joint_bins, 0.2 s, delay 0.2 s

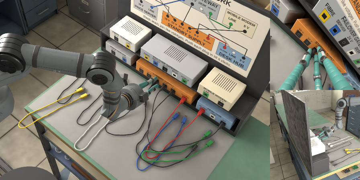R joints 18 36 92 90 102 84 -116, 674 -300 56, 94 1 -34, 34 0 94, 25. Torso joints 909. Base. Camera -139 -812 1257, 48 36 -80, 64 -77 4

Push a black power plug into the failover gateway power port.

137 131 121 152 115 139 108 49 128 128 128 128
